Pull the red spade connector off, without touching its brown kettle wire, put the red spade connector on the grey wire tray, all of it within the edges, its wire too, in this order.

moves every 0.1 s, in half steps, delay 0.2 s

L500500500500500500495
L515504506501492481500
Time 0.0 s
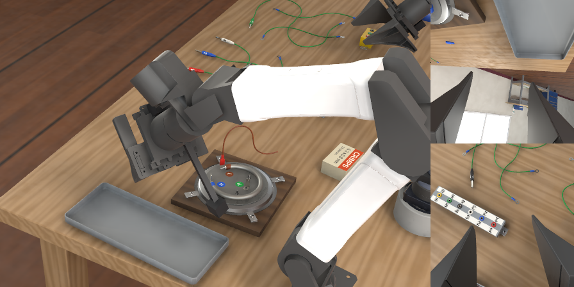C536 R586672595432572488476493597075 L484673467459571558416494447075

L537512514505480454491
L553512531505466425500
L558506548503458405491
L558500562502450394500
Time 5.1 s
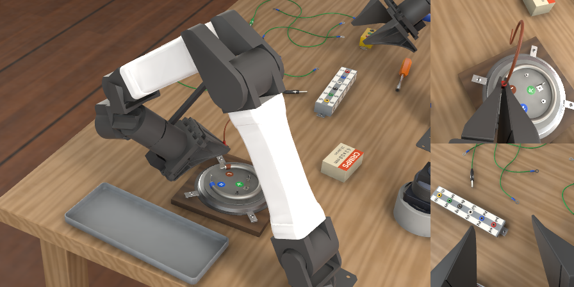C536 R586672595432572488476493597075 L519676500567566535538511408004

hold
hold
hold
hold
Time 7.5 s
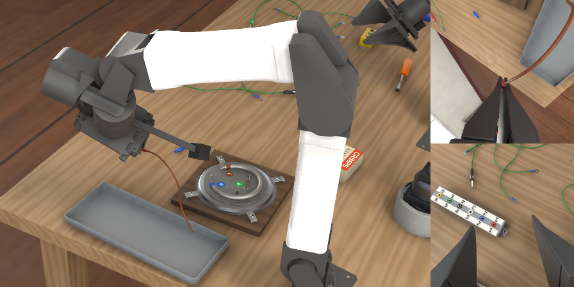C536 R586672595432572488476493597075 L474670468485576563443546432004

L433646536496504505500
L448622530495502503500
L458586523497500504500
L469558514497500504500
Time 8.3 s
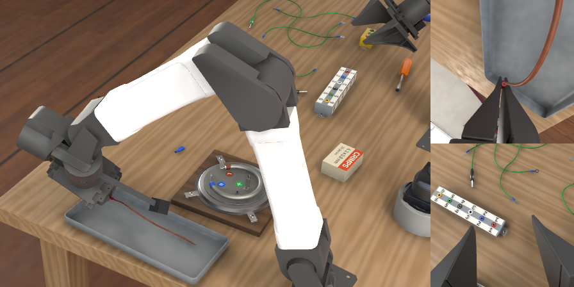C536 R586672595432572488476493597075 L464696474487578562441544432004

L496510502497498499511
hold
hold
hold
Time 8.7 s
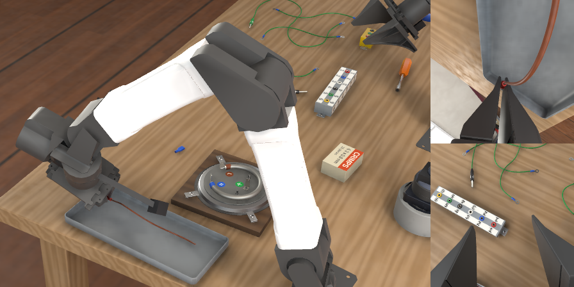C536 R586672595432572488476493597075 L464696474486578562441543432015

hold
hold
L513474491500502496500
L525440475501506493508
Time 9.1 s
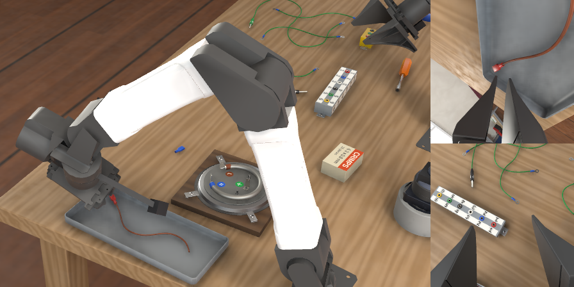C536 R586672595432572488476493597075 L464696474486578562441543432015

L524410453499508485500
L506384440500510484540
L466374441505504497540
L448388453506500506531
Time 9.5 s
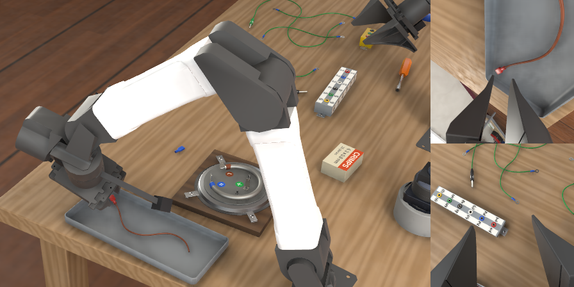C536 R586672595432572488476493597075 L465689470491579560442545432044

L466428471505500504500
hold
L507492496502504495500
hold
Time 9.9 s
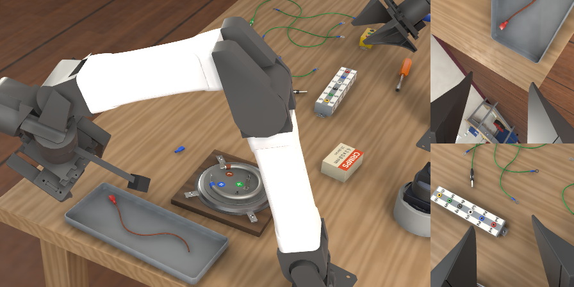C536 R586672595432572488476493597075 L456674463485577562441543432075

hold
hold
hold
hold
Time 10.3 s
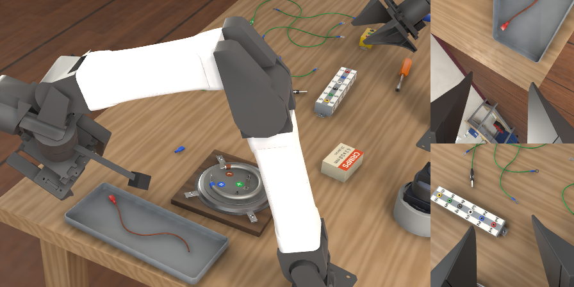C536 R586672595432572488476493597075 L457674463487578561441543432075

hold
hold
hold
hold
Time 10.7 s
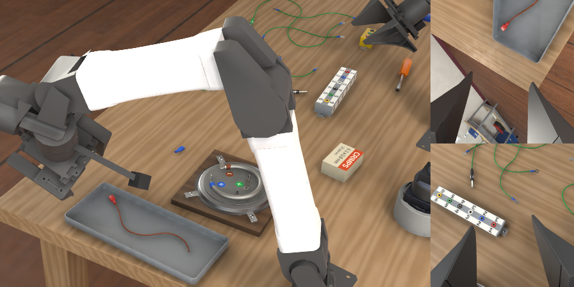C536 R586672595432572488476493597075 L457674463487578561441543432075

hold
hold
hold
hold
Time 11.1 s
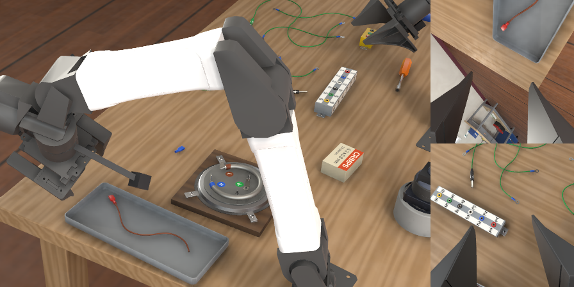C536 R586672595432572488476493597075 L457674463487578561441543432075

hold
hold
hold
hold
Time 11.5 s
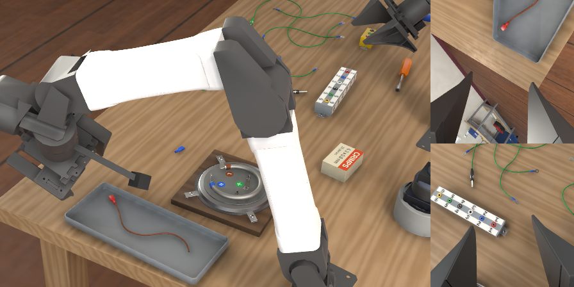C536 R586672595432572488476493597075 L457674463487578561441543432075

done
